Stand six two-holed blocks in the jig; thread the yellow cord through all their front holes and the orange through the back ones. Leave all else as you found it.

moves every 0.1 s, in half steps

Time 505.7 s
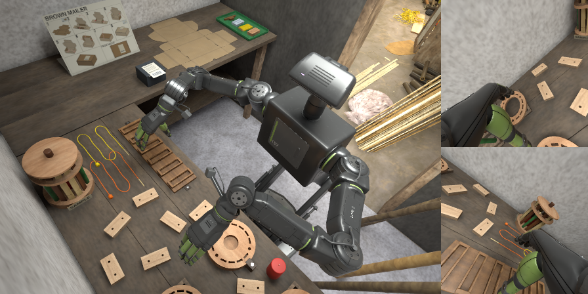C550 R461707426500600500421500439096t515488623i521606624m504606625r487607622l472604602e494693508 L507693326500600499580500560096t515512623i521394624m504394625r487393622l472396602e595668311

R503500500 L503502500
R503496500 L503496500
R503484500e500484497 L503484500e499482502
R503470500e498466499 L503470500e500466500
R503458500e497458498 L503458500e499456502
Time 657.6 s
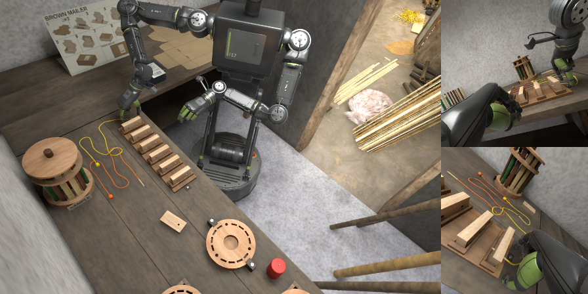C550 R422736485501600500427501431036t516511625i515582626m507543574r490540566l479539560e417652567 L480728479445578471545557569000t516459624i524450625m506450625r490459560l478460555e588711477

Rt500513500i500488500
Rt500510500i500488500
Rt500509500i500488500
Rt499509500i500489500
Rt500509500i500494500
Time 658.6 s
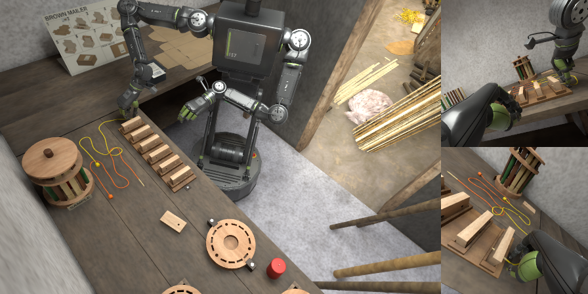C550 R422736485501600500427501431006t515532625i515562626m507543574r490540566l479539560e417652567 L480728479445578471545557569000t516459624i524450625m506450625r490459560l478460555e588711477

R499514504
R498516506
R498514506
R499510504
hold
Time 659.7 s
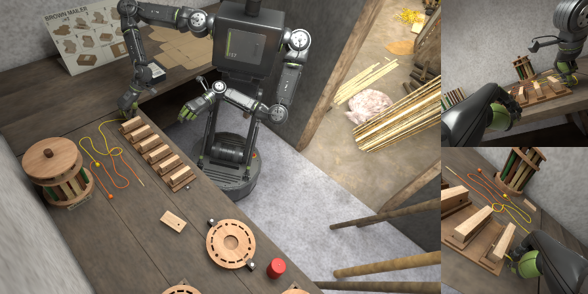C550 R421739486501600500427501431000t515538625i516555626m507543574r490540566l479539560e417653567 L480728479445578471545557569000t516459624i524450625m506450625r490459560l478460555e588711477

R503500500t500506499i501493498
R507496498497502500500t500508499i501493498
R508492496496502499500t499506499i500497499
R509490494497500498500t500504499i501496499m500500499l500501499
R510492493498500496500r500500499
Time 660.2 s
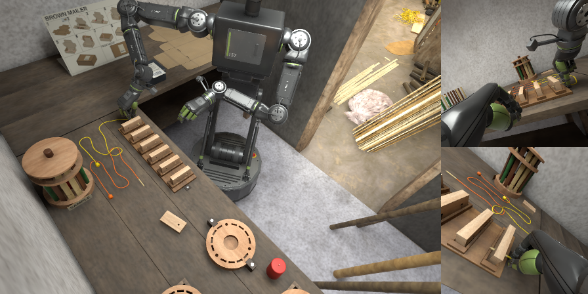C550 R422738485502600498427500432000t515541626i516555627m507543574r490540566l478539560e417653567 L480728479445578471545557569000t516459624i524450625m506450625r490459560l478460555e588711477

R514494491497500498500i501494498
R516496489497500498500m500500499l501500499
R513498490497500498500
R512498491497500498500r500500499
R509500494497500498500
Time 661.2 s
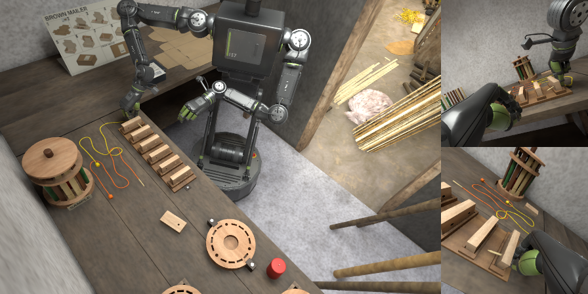C550 R426736482506600495427501432000t515541625i516555626m507543573r490540564l479539558e417654565 L480728479445578471545557569000t516459624i524450625m506450625r490459560l478460555e588711477

Rt500493499i499505499m500500501
R502498504t500492499i499507499m500500502r500500502
R502484504503500502500t500493500l500500501
R502470501505500506500t500497500
R509458494508500509500
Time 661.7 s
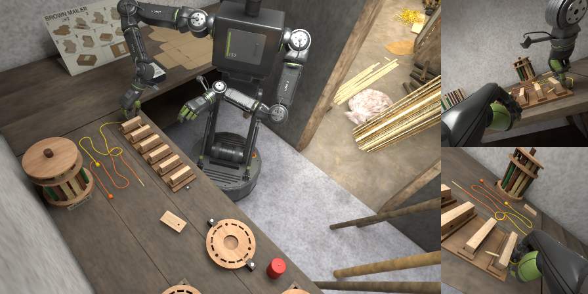C550 R426733482504600496427500432005t515532624i516561625m507543575r490540566l479539560e417653566 L480727479444577470544558568000t516459624i524450625m506450625r490459560l478460555e588711477

R518454486512500511500
R533468472513500510500
R542490464513500510500
R538514466512500511500
R529532474512500511500e503536432
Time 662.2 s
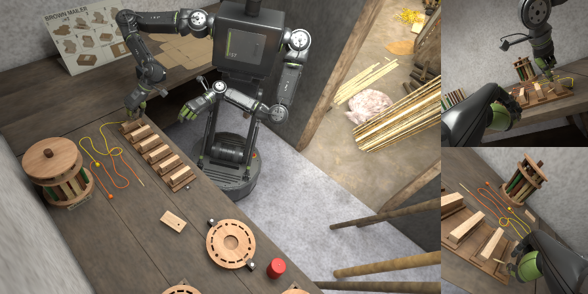C550 R433727475494600507427500432005t515532624i515562625m507543575r490540566l479539560e416662554 L480727479444577470544558568000t516459624i524450625m506450625r490459560l478460555e588711477

R518544486510500510500e504530451
R506544495507498508500e506522469
R503540502505500504500e502516487
R503526502
R503514502
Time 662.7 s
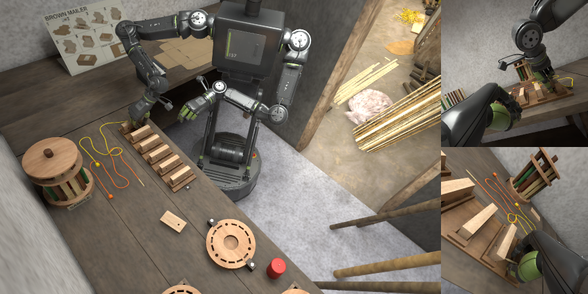C550 R435737474488598513427500432005t515532624i515562625m507543575r490540566l479539560e417668545 L480728479444577470544558568000t516459624i524450625m506450625r490459560l478460555e588711477

hold
hold
hold
Rt500505500i501496500
R500500503
Rt500505500i500496500
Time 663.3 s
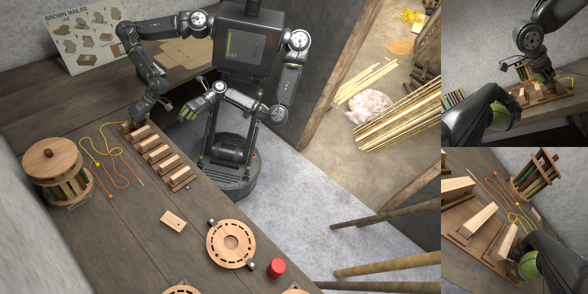C550 R435737474488598513427500432000t515536624i516558625m507543575r490540566l479539560e417668545 L480727479444577470544558568000t516459624i524450625m506450625r490459560l478460555e588711477

Rt500505500i500496500
Ri500496500
Rt500504500i501496500
Rt500501499i500499499m500500499r500500499
Rl500500499
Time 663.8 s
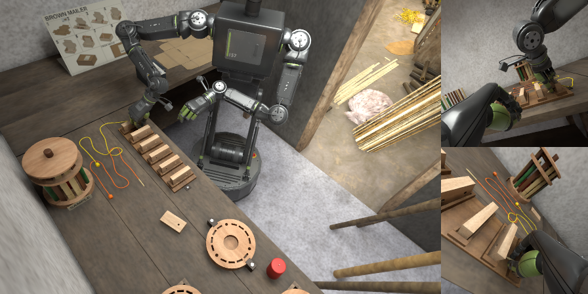C550 R435737474488598513427500432000t515539625i516556625m507543574r490540566l479539560e417668546 L480727479444577470544558568000t516459624i524450625m506450625r490459560l478460555e588711477

Rm500500498r500500498
hold
Ri500499500
hold
R502500501498500499500
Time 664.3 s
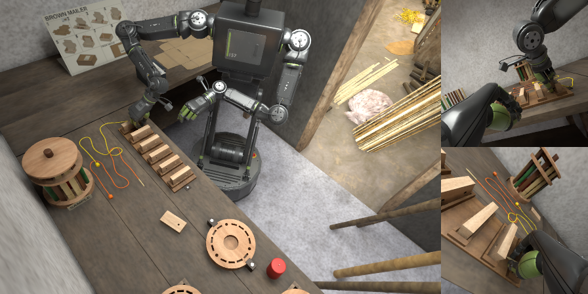C550 R435737474488598513427500432000t515539624i516556625m507543573r490540565l478539559e417668546 L480727479444577470544558568000t516459624i524450625m506450625r490459560l478460555e588711477

R503500500494500495500
R501498498489500492500
R501496498485500486500
R502496497484500485500
R502496497487500490500
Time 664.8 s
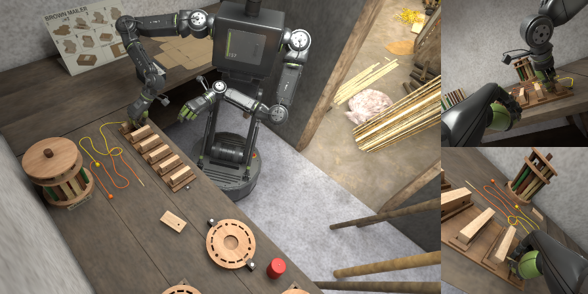C550 R435737472499600502427500432000t515539624i516556625m507543573r490540564l478539559e416665551 L480727479444577470544558568000t516459624i524450625m506450625r490459560l478460555e588711477

R503498500492500494500
hold
R502500501
Rr500501500
hold
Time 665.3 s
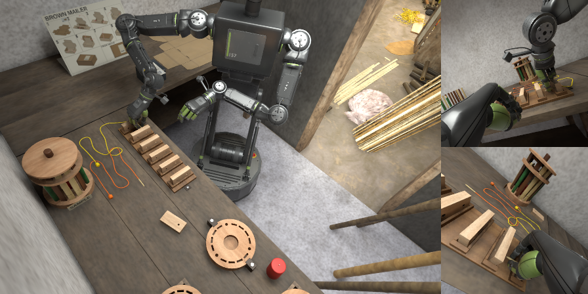C550 R435736472501600500427500432000t515539624i516556625m507543573r490540564l478539559e416664552 L480727479444577470544558568000t516459624i524450625m506450625r490459560l478460555e588711477

R506500499
R511500496
R514498491
R514500491
R510502493497500498500
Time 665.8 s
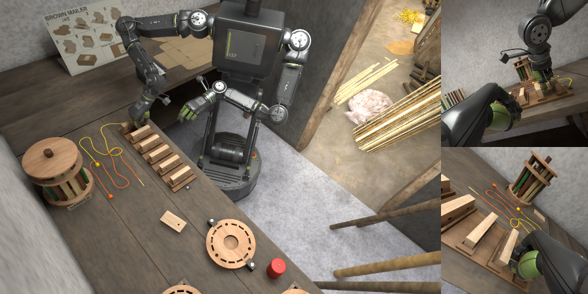C550 R438736470501600499427500432000t515539624i516556625m507543573r490541565l478539559e416665550 L480727479444577470544558568000t516459624i524450625m506450625r490459560l478460555e588711477

R507502498495500496500
R504500501494498495500
R504500501492498494500
R503500500494500495500
hold
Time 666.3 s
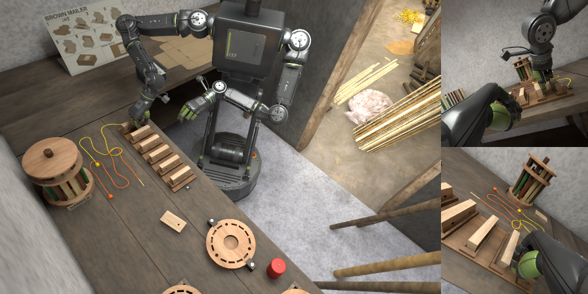C550 R438736469506600494427500431000t515539624i516556625m507543573r490541565l478539559e416664552 L480727479444577470544558568000t516459624i524450625m506450625r490459560l478460555e588711477

hold
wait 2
Rt499500500i500499500
Rt500498500i500502500
R499500504t500495500i499505500
R493502510503500502500
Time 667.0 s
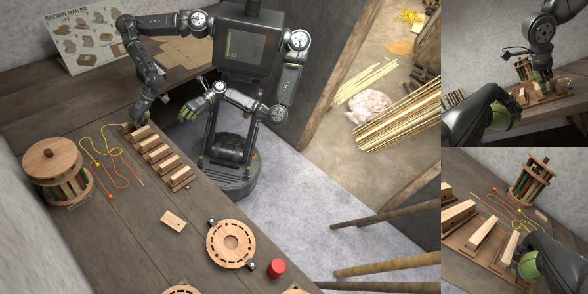C550 R438736470506600494427500431000t515537624i516558625m507543573r490541565l478539559e416664552 L480727479444577470544558568000t516459624i524450625m506450625r490459560l478460555e588711477

R487504518506500505500t500496500m500500501r500500501
R484506521507500508500l500500501
R487506518505500506500t500498500
R493504510
R499502504502500501500
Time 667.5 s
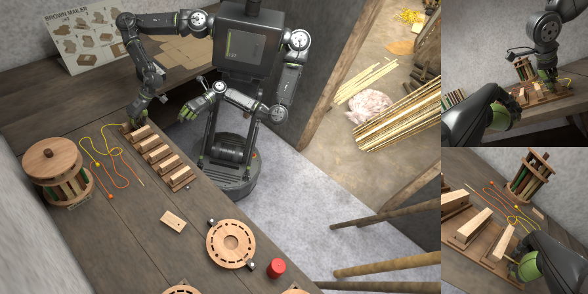C550 R434737474501600499427500431004t515533624i515561625m507543574r490541565l478539560e416663554 L480727479444577470544558568000t516459624i524450625m506450625r490459560l478460555e588711477

Rm499500501
hold
hold
R501500498t500504500i501495500
R500500497
Ri501495500
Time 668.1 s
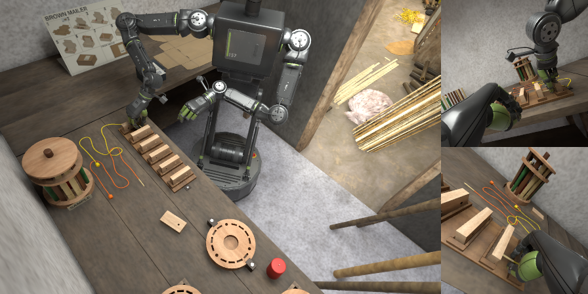C550 R434737473501600499427500431001t515535624i516558626m506543574r490541565l478539560e416663554 L480727479444577470544558568000t516459624i524450625m506450625r490459560l478460555e588711477

Rt500503500i500495500
Rt500503500i500495500
Rt500503500i500495499
R507498498498500499500t500500499i500498499
R510498493497500498500t500500499m500500499l501500499
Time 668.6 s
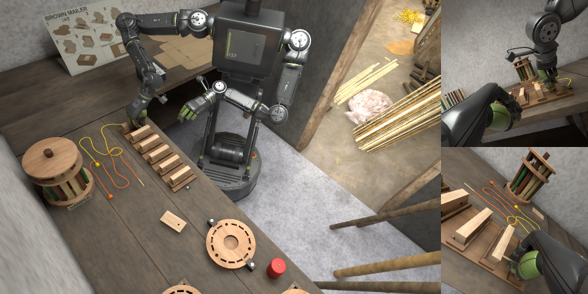C550 R434737473501600499427500431000t515537624i516553626m506543574r490541565l478539560e416663554 L480727479444577470544558568000t516459624i524450625m506450625r490459560l478460555e588711477

R516498489495500496500r500500499
R516500489495500496500m501500498
R516500489495500496500l500500499
R513500490495500496500m500500499
R509500494
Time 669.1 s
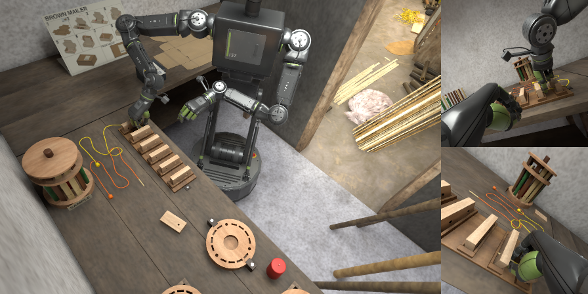C550 R438737469505600495427500431000t515536624i516553625m506543572r490541565l479539558e416664552 L480727479444577470544558568000t516459624i524450625m506450625r490459560l478460555e588711477

hold
hold
hold
R502500501
R502498501t499500500i500499500
Rt500498500i500502500
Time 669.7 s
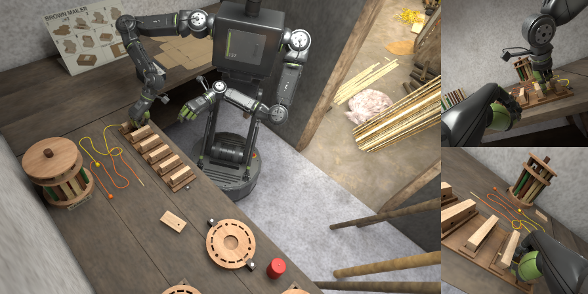C550 R438736469505600494427500431000t515536624i516554626m506543572r490541564l479539558e416665552 L480727479444577470544558568000t516459624i524450625m506450625r490459560l478460555e588711477

R499500504t500495500i499505500
R494502511502500501500
R491502516502500504500t500498500i499506500m500500501r500500501l500500501
R488500519504500505500
R484500521506500505500t500501501m500500501
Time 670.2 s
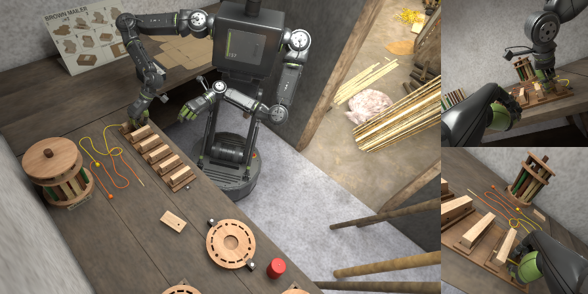C550 R436736472503600496427500431005t515532624i516560625m506544573r490541565l479539559e416663554 L480727479444577470544558568000t516459624i524450625m506450625r490459560l478460555e588711477

R486500519506500505500i500502500m500500501
R489502514r500500501
R496502509
hold
R503500502502500501500t500499500
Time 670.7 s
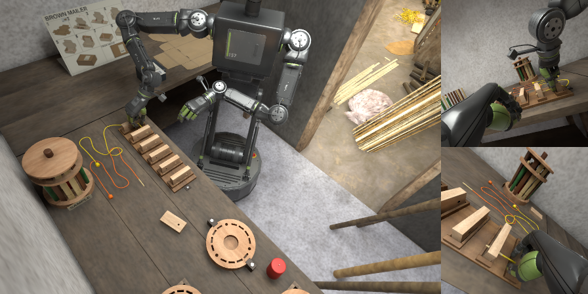C550 R433736475501600499427500431005t515533625i516561625m506544574r490541566l479539559e416662556 L480727479444577470544558568000t516459624i524450625m506450625r490459560l478460555e588711477

hold
hold
Rt500506500i500496500
hold
R503500500t500506500i500495500
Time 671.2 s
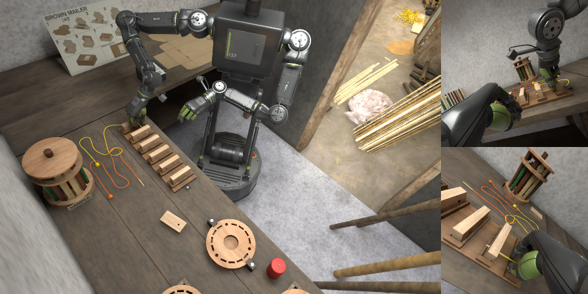C550 R433736475501600500427500431000t515536625i516558625m506544574r490541566l479539559e416662556 L480727479444577470544558568000t516459624i524450625m506450625r490459560l478460555e588711477

Rt500506499i500495500
Rt500506500i500495500
R502500501i500495500
Rt500506500i501494499
Rt500507499i501492498
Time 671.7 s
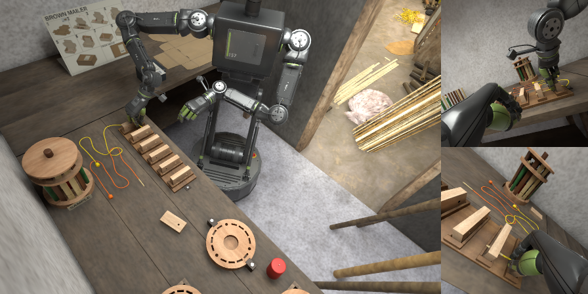C550 R433736475501600500427500431000t515540626i516555626m506544574r490541566l479539559e416662556 L480727479444577470544558568000t516459624i524450625m506450625r490459560l478460555e588711477

Rt501505498i501495498
Rm500500499r500500499
Rt500507498i501493498l500500499
Rm500500498
Rr500500499
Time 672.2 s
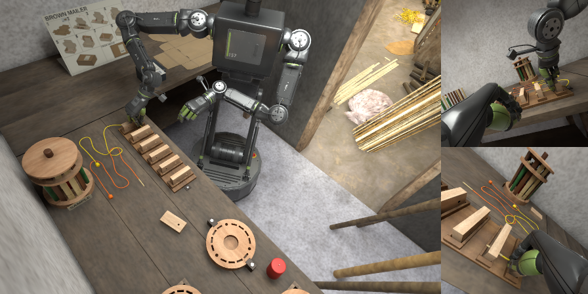C550 R433736475501600500427500431000t515539626i516553626m506544573r490540565l478539558e416662556 L480727479444577470544558568000t516459624i524450625m506450625r490459560l478460555e588711477

hold
hold
R507502498498500499500
R512502491497500498500
R514502488495500496500
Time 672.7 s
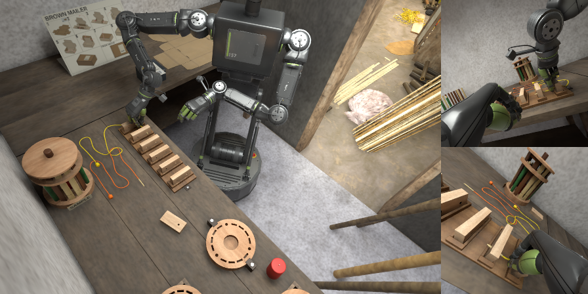C550 R434736474502600499427500431000t515540626i516553626m506544572r490540565l478539558e416662555 L480727479444577470544558568000t516459624i524450625m506450625r490459560l478460555e588711477

R514500488
R514500488497500498500
R514500488497500498500
R514502488497500498500
R513500490496500499500
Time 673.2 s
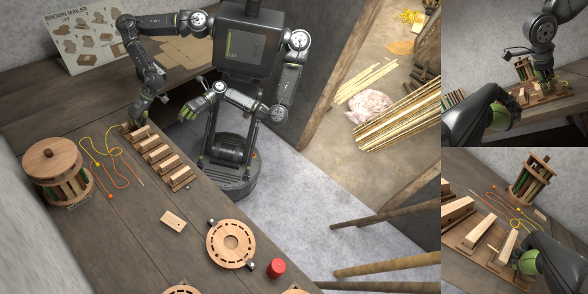C550 R437736470504600496427500431000t515540626i516553626m506544572r490540565l478539558e416664552 L480727479444577470544558568000t516459624i524450625m506450625r490459560l478460555e588711477

R508500493
R506502499498500499500
hold
hold
hold
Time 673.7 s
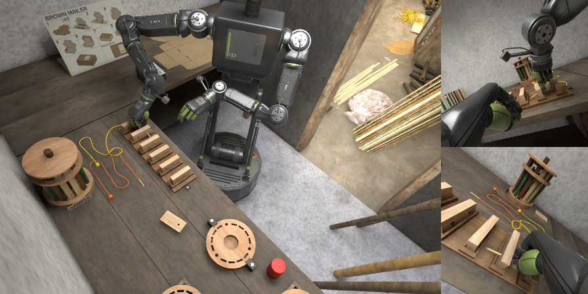C550 R438736469505600494427500431000t515540626i516553626m506544572r490540565l478539558e416665552 L480727479444577470544558568000t516459624i524450625m506450625r490459560l478460555e588711477

R502500501
hold
Rt500507498 L503500500
Rt500503499i500497499 L510500493
Rt500497499i500503500m500500501r500500501l501500501 L519500482
